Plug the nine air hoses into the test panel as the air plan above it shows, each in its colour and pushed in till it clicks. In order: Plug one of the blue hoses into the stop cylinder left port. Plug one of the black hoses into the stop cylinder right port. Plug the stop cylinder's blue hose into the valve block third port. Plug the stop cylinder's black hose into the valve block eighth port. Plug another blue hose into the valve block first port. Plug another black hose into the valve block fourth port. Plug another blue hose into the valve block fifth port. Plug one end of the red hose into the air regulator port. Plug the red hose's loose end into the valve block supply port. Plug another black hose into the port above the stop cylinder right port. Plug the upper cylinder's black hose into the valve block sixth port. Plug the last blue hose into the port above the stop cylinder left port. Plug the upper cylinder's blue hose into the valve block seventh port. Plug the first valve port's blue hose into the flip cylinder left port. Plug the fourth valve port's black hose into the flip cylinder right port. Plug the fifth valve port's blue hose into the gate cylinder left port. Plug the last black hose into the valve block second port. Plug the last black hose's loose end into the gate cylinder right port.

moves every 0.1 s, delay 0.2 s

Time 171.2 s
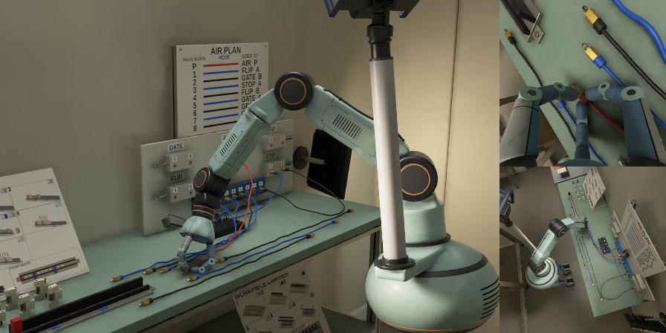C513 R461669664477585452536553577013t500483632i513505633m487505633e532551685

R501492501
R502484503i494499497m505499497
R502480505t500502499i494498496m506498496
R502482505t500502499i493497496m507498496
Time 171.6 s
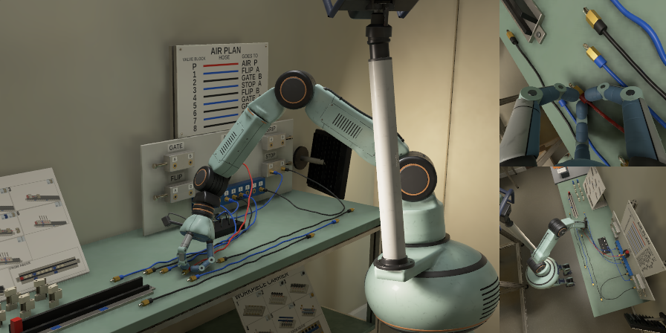C513 R462667664477585452536553577011t500486631i512505632m488505632e533550685

R502486504i492497495m508497495
Rt500502499i491497494m509497495
R500498501t500502499m509497494
Rt500502499i490497493m510497493
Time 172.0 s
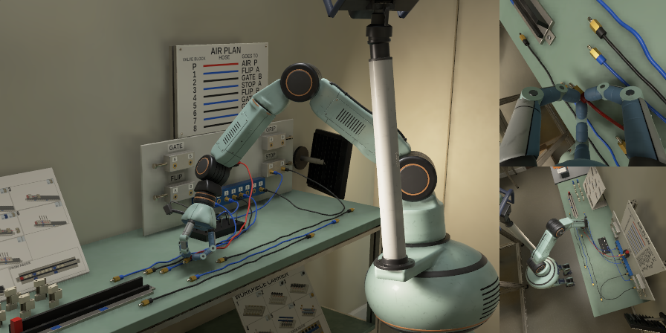C513 R463660666477585452536553577010t500487630i512505632m488505632e536546685

Rt500502499i489496492m511497492
Rt500503498m511496492
R500497500499501500500i488496492
R501487503497505502500t500504498i488495491m512495492
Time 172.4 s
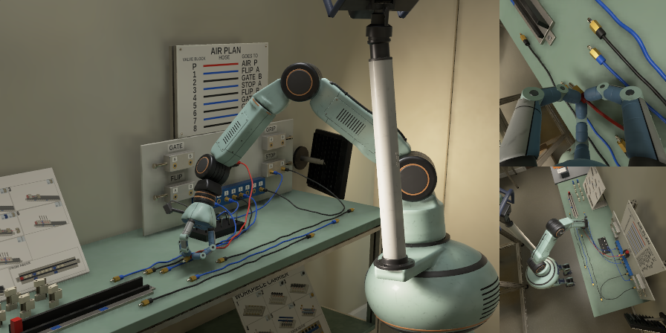C513 R462660666477585452536553577009t500488630i512505632m488504632e536545686

R502477509495510504500i487495491m512495491
R504476522493516504500
R506480536492521503500
R507486545492523503500
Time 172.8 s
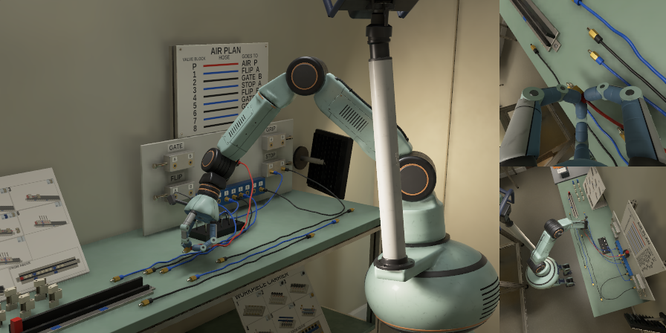C513 R463653669469581450542558569008t500488629i512505632m488504632e540541686

R508490548493523503500
R508492550493524503500
R508491550494524503500
R508490551495524504500
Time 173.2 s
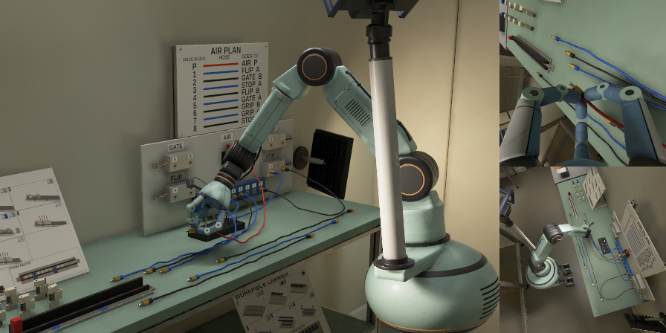C513 R466647689449574456559568544008t500488629i512504632m488504632e549536694

R508488550496524504500
R507482550496525505500
R507477548497524507500
R507470546499523508500
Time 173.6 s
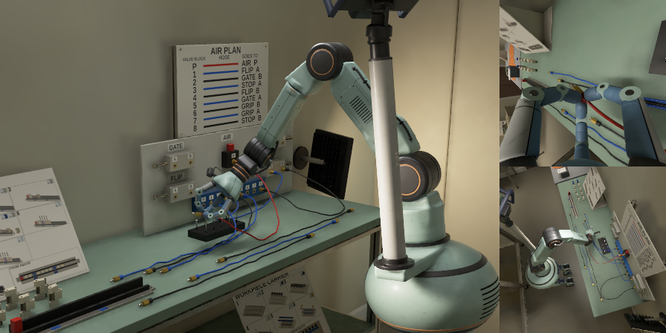C513 R468642711431567472566574515008t500488629i512504632m488504632e556533699

R507466545500523509500
R507468544499524509500
R506477544498524508500
R505494546496524506500
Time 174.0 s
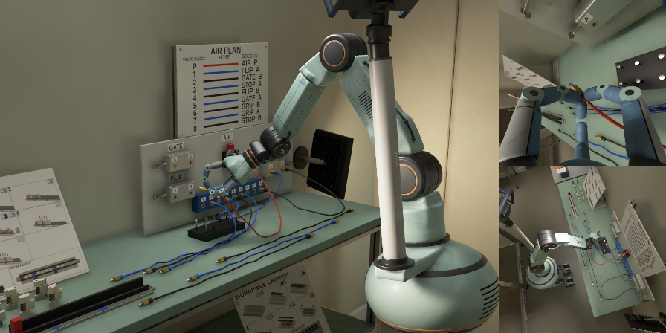C513 R471628732418557497557582491008t500488629i512504632m488504632e565527699

R505512546494524504500
R504530543494522501500
R504541540494521499500
R502545535494519499500
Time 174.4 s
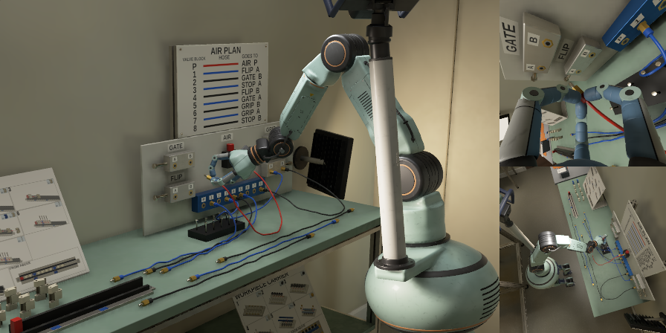C513 R474628753417551523543584467008t500488629i511504632m488504632e566527701

R499544529494516499500
R494540522496512499500
R491534513497507499500
R492524506498504499500
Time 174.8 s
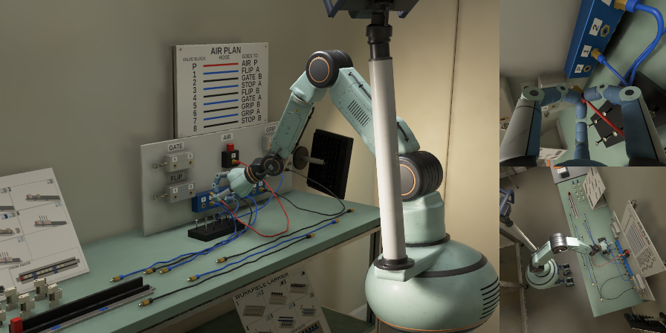C513 R475647768426555538534580450008t500489629i511504632m488504632e557538710

R495514503t500506498i486494491m514495491
R497507501500501500500
hold
hold
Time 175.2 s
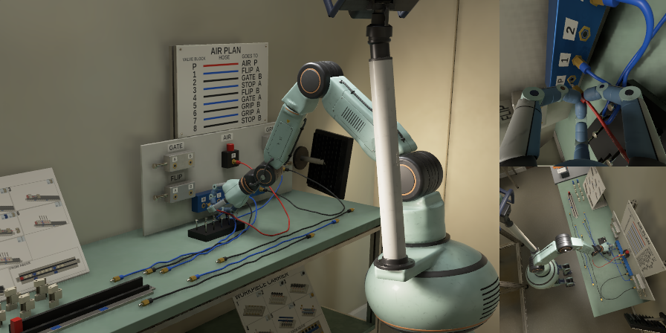C513 R472655771429557541532578446008t500489630i511504633m488504632e551546714

Rt500507496i485494489m515494490
hold
hold
hold
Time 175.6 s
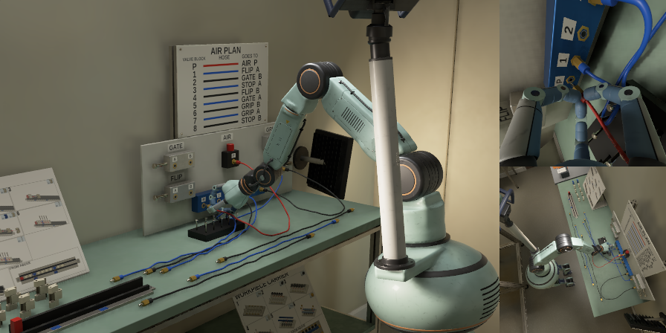C513 R472656771429557541531578446008t500489631i511504633m488504633e551547714

R497502500
R496503501
R496504501
R496503502500500501500
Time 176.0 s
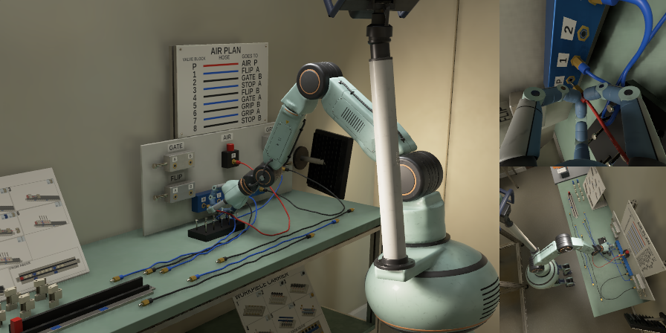C513 R472656771429557541531578446008t500489631i512503633m489504633e551547714

R494503503
R493502504
R494501503
R495500503
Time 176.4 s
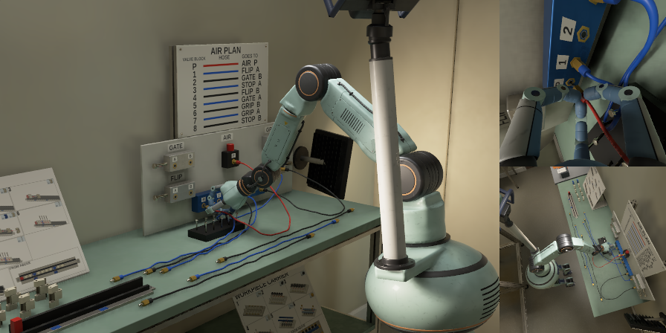C513 R471657772429557541531578446008t500489631i512504633m489504633e550548715

R496498503
R496497503
R496497503
R496498504
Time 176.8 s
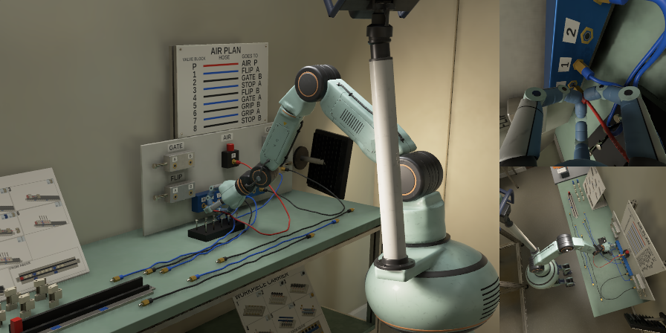C513 R469656773429557541531578445007t500491630i511504633m488504633e550549715

R496498503
hold
hold
hold
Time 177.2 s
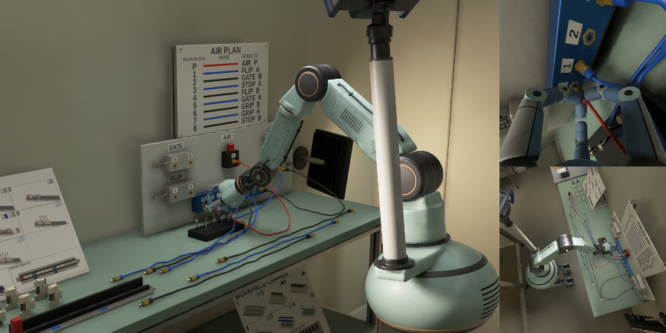C513 R469656773429557541531578445006t500491630i511505633m488504633e550549715

hold
hold
hold
hold
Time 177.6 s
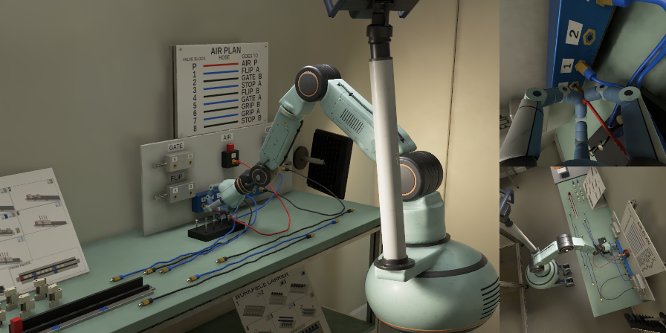C513 R469656773429557541531578445006t500491630i511505633m488504633e550549715

hold
hold
R497497503t500508494i481491485m519492485
R497496504t500509494i480490484m520491484
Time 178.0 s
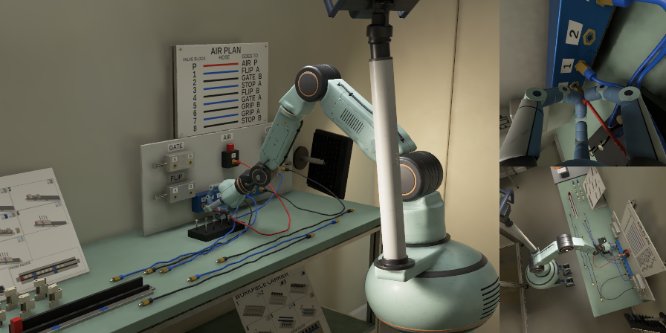C513 R469656773429557541531578445006t500491630i511505633m488504633e550549715

R496496505
R494497506t500509493m521491483
R492498508
R490499509
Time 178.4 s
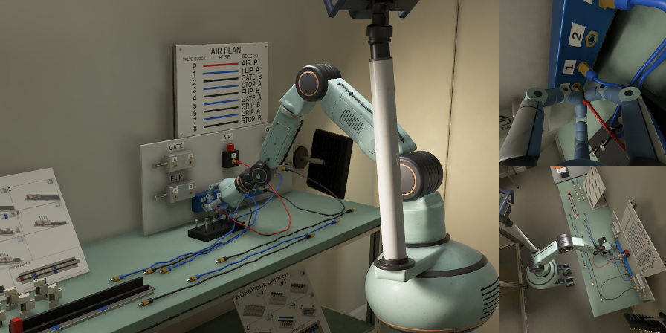C513 R469655774429557541531578445006t500492630i511506633m488504634e550548715

R488499510
R487499512
R488499511t500507495i479488483
R490499509
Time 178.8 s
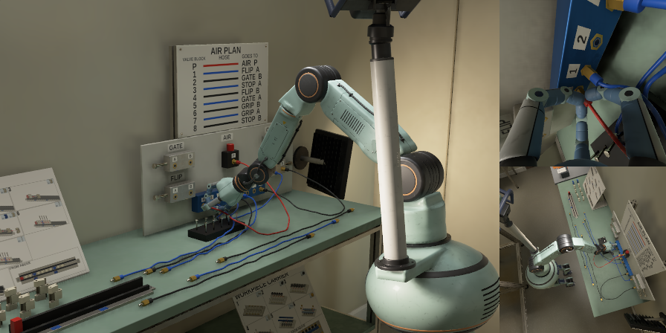C513 R467655776429557541531578445005t500494629i511506634m488505633e549550716

R495499504
R500499500
R500500500
R500499500
